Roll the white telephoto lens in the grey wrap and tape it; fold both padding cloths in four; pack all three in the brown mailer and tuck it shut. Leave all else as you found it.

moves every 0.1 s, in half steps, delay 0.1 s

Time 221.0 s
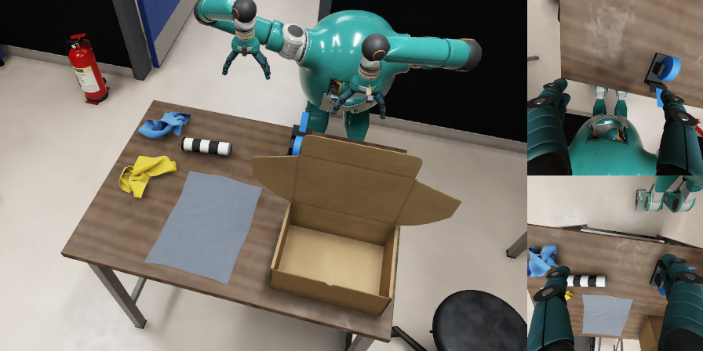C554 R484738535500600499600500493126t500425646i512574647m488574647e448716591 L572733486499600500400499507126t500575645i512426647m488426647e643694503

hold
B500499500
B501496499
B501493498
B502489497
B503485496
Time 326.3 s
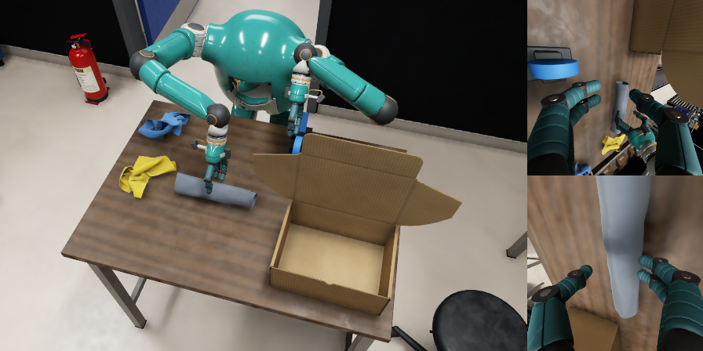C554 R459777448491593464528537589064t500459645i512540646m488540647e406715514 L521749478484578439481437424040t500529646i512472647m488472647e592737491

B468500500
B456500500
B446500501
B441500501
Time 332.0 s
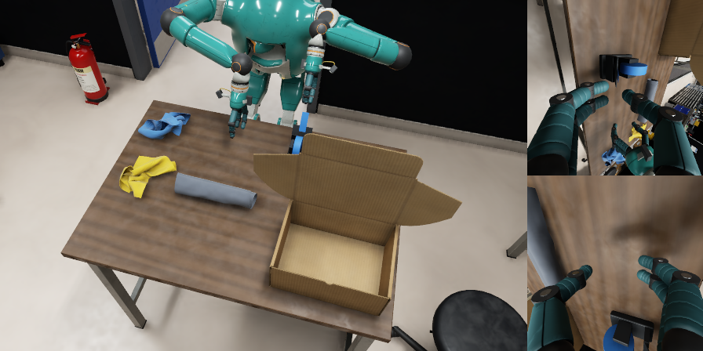C554 R474777507491593464528537589064t500459645i512540646m488540647e421715572 L536758524484577438480436426013t500516643i512485645m488486645e616737557

hold
hold
hold
L499504497
L497508492
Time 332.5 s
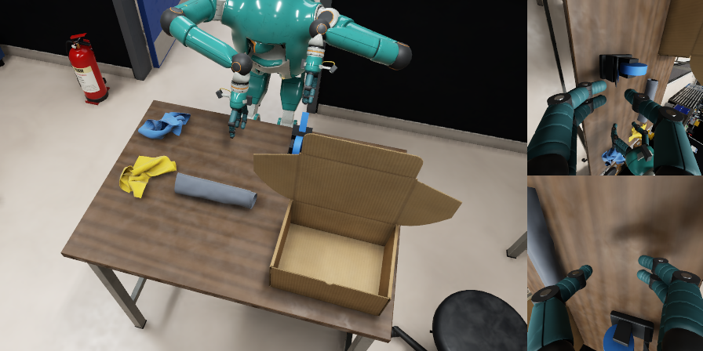C554 R474777507491593464528537589064t500459645i512540646m488540647e421715572 L536758524484577438480436426025t500522645i512480646m488480646e616736557

L497514487
L498518483
L498520483
L496520482
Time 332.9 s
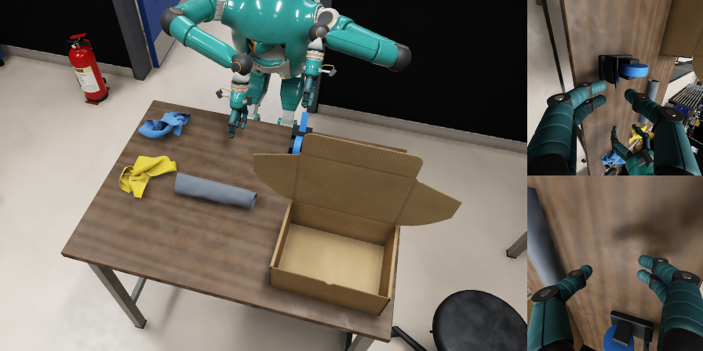C554 R474777507491593464528537589064t500459645i512540646m488540647e421715572 L536760522484577438480436426025t500522646i512480646m488480646e616738556

L496520482
L498520483
L498514486499500502500
L498510490
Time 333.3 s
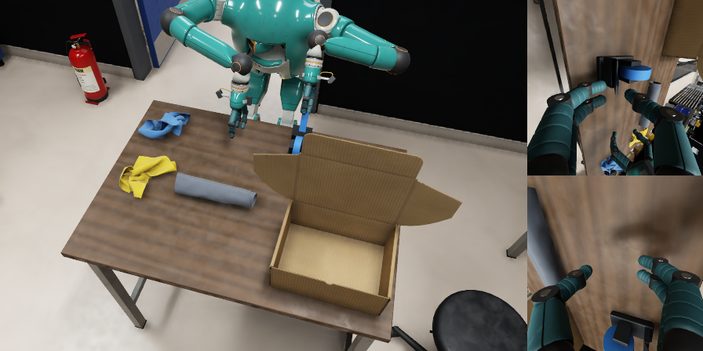C554 R474777507491593464528537589064t500459645i512540646m488540647e421715572 L535765518484577438480436426025t500522646i512480646m488480646e616741556

hold
hold
L500500500
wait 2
L499502497
L498504495
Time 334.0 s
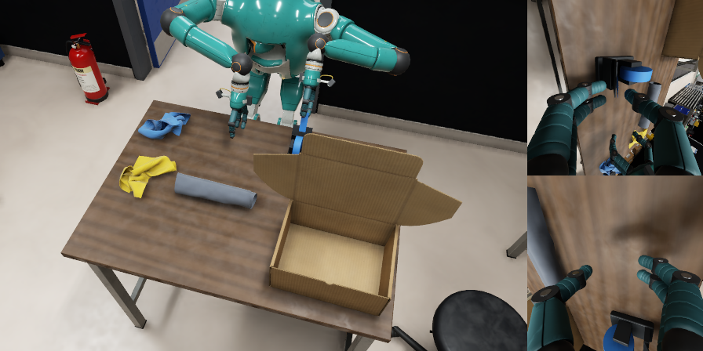C554 R474777507491593464528537589064t500459645i512540646m488540647e421715572 L535766516484576438481436426025t500522646i512480646m488480646e616742556

L498504495
L498504495
hold
hold
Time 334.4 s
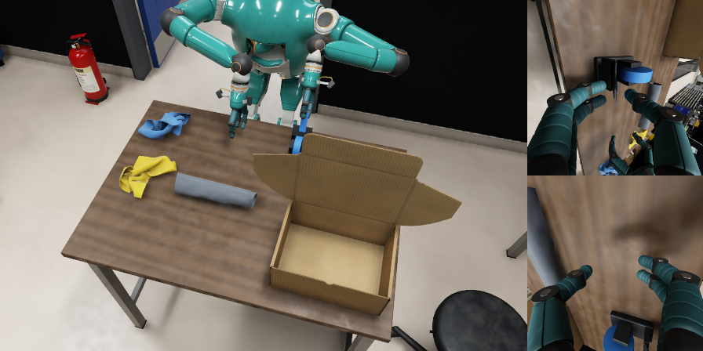C554 R474777507491593464528537589064t500459645i512540646m488540647e421715572 L535767515484576438481436426025t500522646i512480646m488480646e616742556

hold
Lt500495500i500504500m500504500
hold
Lt500495500
Lt500495500i500504500m500504500
Lt500495500i500504500m500504500
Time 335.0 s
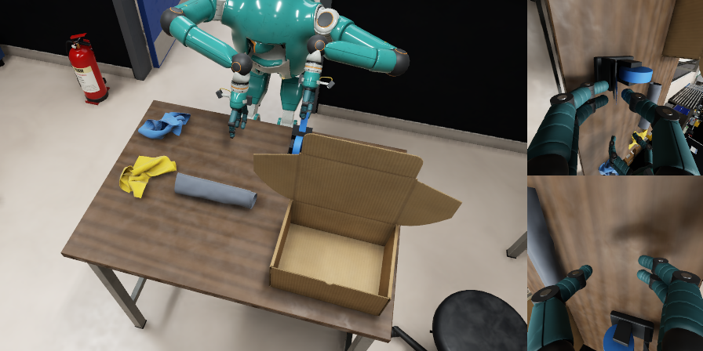C554 R474777507491593464528537589064t500459645i512540646m488540647e421715572 L534767515484576438481436426017t500517646i512483646m488483646e616743556

Lt500495500i500504500m500504500
Lt500495500i500504500m500504500
Lt500495500i500504500m500504500
Lt500495500i500504500m500504500
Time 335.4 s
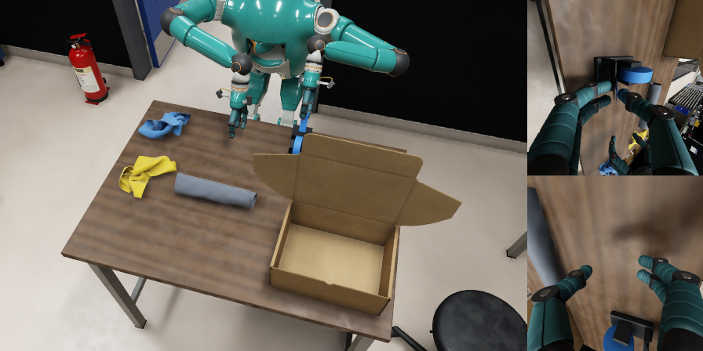C554 R474777507491593464528537589064t500459645i512540646m488540647e421715572 L534767515484576438481436426007t500511646i512487646m488488646e616743556

Lt500495500i500504500m500504500
Lt500496500i500504500m500504500
Lt500495500i500504500m500504500
Lt500495500i500504500m500504500
Li500505500m500505500
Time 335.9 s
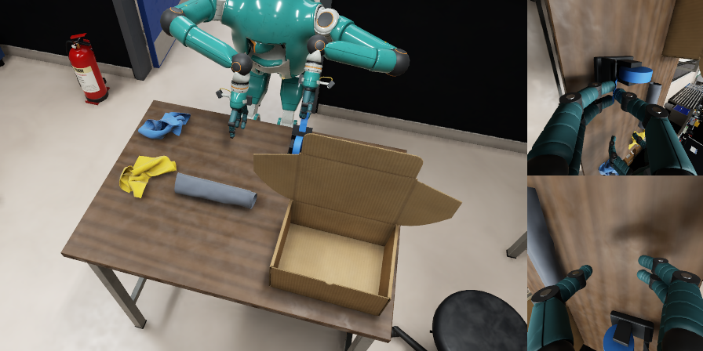C554 R474777507491593464528537589064t500459645i512540646m488540647e421715572 L535767515484576438481436426000t500505646i512492646m488493647e616743556

Li500505500m500505500
Li500506500m500506500
Lt500495498i500503499m500503499
Lt500489495i500507496m500507496
Lt500485492i500511494m500511494
Lt500483491i500512494m500512494
hold
Lt500485492
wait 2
L499498497
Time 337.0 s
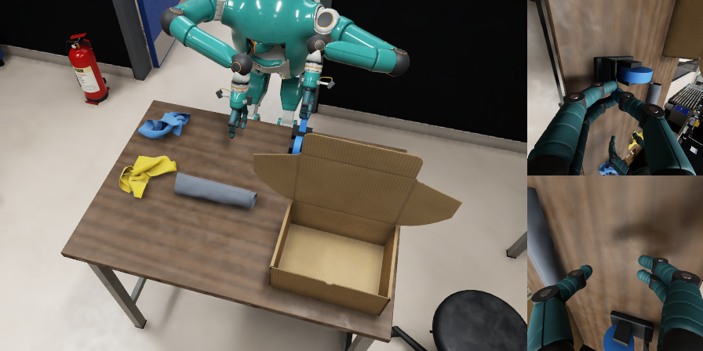C554 R474777507491593464528537589064t500459645i512540646m488540647e421715572 L535767515484576438481436426000t500503646i512495647m488497646e616743556

hold
L498496495497500501500
L499496493
L497494492497500501500
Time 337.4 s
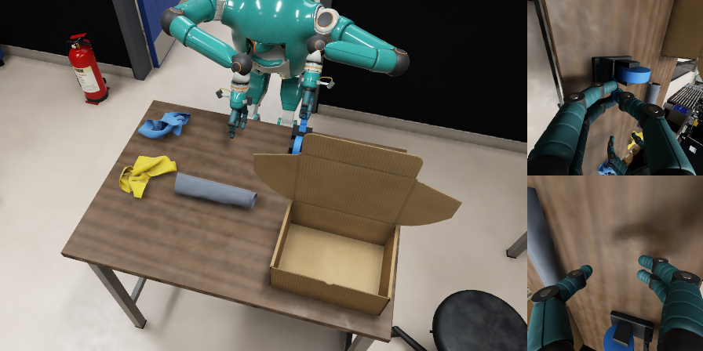C554 R474777507491593464528537589064t500459645i512540646m488540647e421715572 L534766514484576437481435427000t500503646i512495647m488497646e616743555

L497492492497500501500
L499490493497500501500
L498490495496500500500
L498488495496500500500
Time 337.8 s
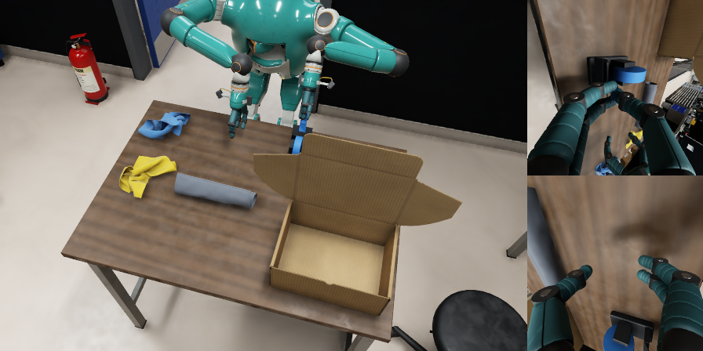C554 R474777506491593464528537589064t500459645i512540646m488540647e421715572 L534765512483575436481433428000t500503646i512494647m488497646e616743555

L500488496497500501500
L500488496497500501500
L499488497497500501500
L499488497497500501500
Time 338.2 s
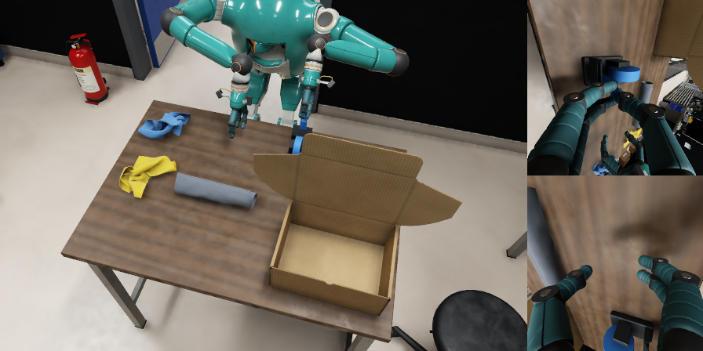C554 R474777507491593464528537589064t500459645i512540646m488540647e421715572 L534763511483573434482432429000t500503646i512494647m488497646e615742555

L499488497497500501500
L499488497497500501500
L498488499497500501500
L500488500497500501500
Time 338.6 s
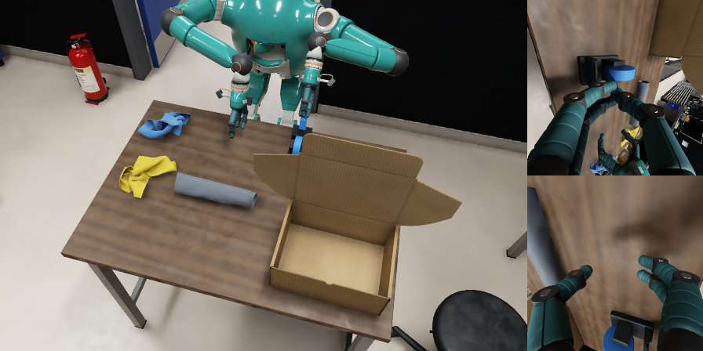C554 R474777507491593464528537589064t500459645i512540646m488540647e421715572 L533760511482572432482430431000t500503646i512495647m488497646e615741555

L501490498
L501490498498500499500
L499490497
L498490499497500501500
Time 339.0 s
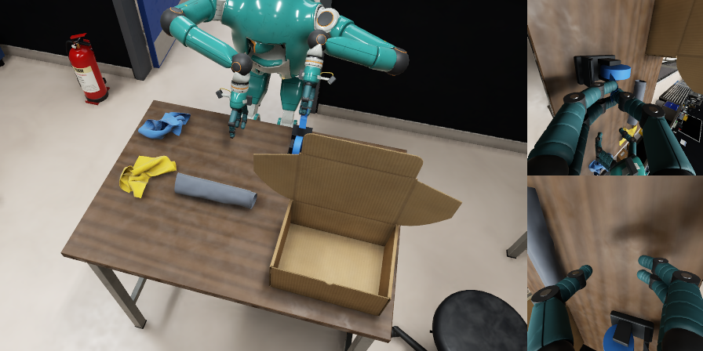C554 R474777507491593464528537589064t500459645i512540646m488540647e421715572 L534758511482571431482429432000t500503646i512495647m488497646e615741555

L500492500
L500492500
L500494500
L500496500
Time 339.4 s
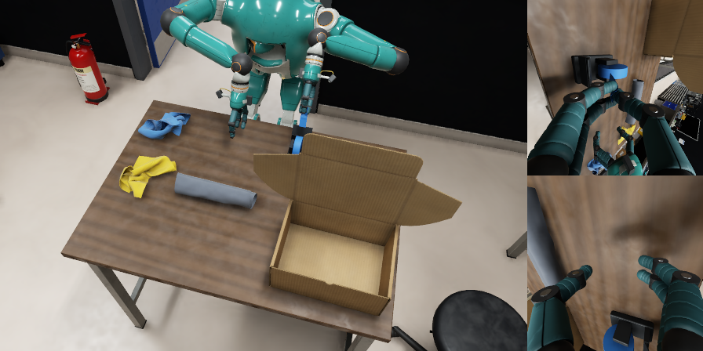C554 R474777507491593464528537589064t500459645i512540646m488540647e421715572 L533756510482570431482428433000t500503646i512494647m488497646e614740554

hold
hold
R501500503 L496494500497500501500
L491488500492500503500
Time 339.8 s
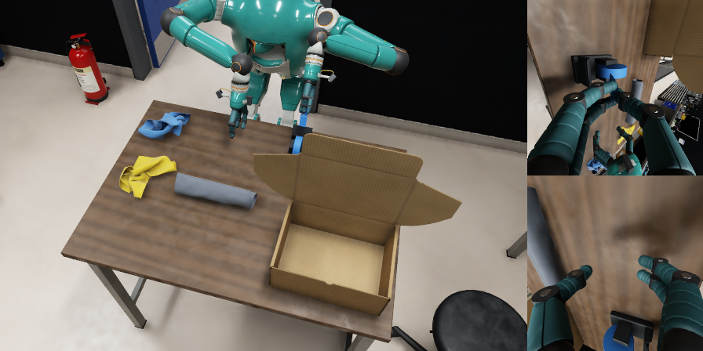C554 R474777507491593464528537589064t500459645i512540646m488540647e421715572 L533755510482570431482428433000t500503646i512494647m488497646e614740554

R500498504 L484482501489500503500
R503498508 L479480501487500504500
R503498511 L471480503482500504500
R503498513 L464482504479500505500
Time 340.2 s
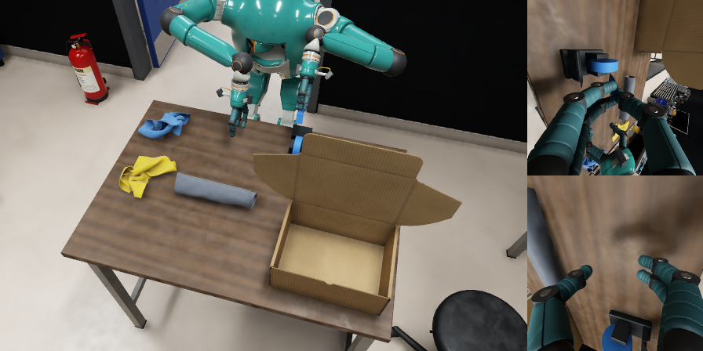C554 R475777508491593464528537589064t500459645i512540646m488540647e421715573 L530751510480563425484422439000t500503646i512494647m488497646e612740552

R501498512 L454488506480500503500
R502498510 L451494508480500503500
R503498511 L444496512480502503500e442506468
R503498511 L442498513481502502500
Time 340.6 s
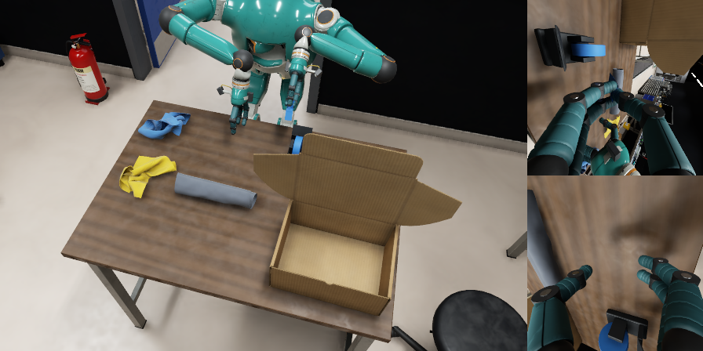C554 R475777510491593464528537589064t500459645i512540646m488540647e420714573 L520749512479550416486413452000t500503646i512494647m488497646e603743546

R502498510 L445498515483502502500e442498472
R501500507 L451500513486502502500e452484480
R502498505 L463500510490500502500e460480486
R502498505 L472500506493500501500e470490489
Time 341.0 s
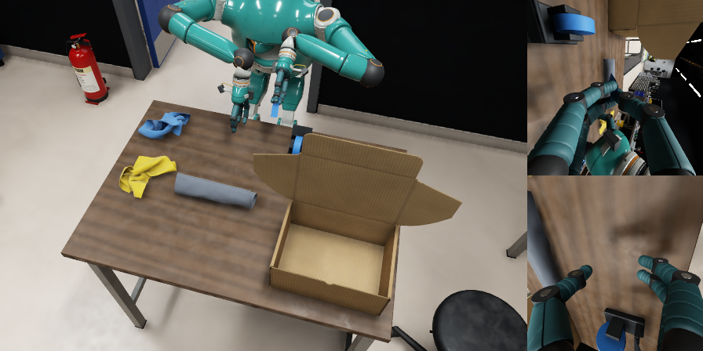C554 R476776512491593464528537589064t500459645i512540646m488540647e419713574 L508748514477539411487408463000t500502646i512494647m488497646e591742540

L485500503e483498494
Le496496498
hold
hold
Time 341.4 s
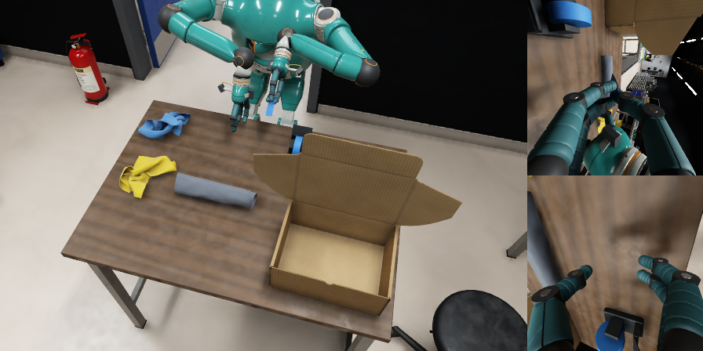C554 R476776513491593464528537589064t500459645i512540646m488540647e419713574 L505748515477537410487407465000t500502645i512494647m488498646e586740538

hold
hold
L501502498
hold
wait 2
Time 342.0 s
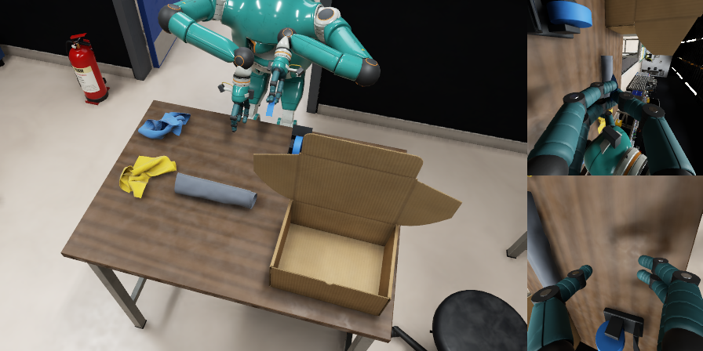C554 R476776513491593464528537589064t500459645i512540646m488540647e419713574 L506748515477537410487407465000t500502645i512494647m488498646e587740539

B503500500
B513500500
B526500500
B539500500
B549500499
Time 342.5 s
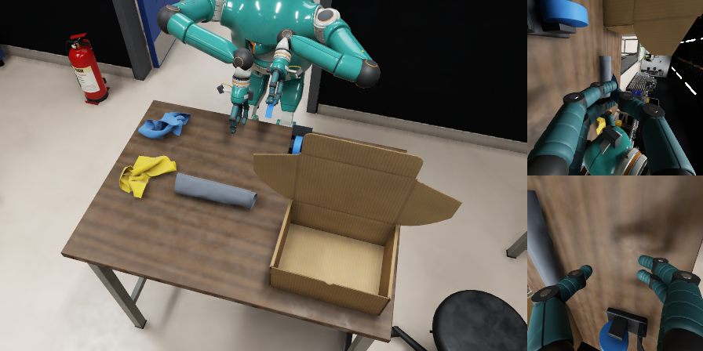C554 R475776510491593464528537588064t500459645i512540646m488540647e418713569 L505748512477537410487407465000t500502645i512494647m488498646e586740534

B557500499
B562500499
B564500500
B561500499
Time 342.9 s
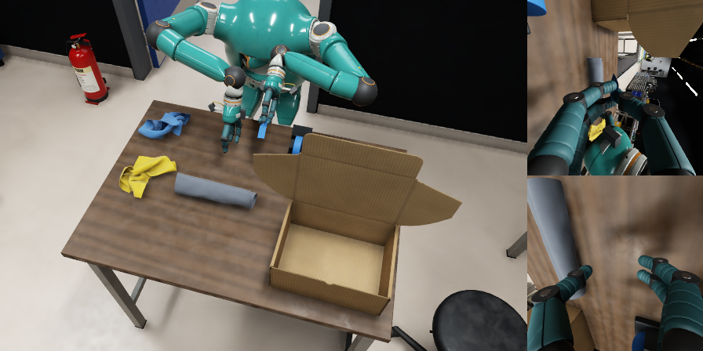C554 R469776485491593464528537588064t500459645i512540646m488540647e412713546 L498748487477537410487407465000t500502645i512494647m488498646e580740510

B556500499
L501498503 B549500499
B539500500
B527500500
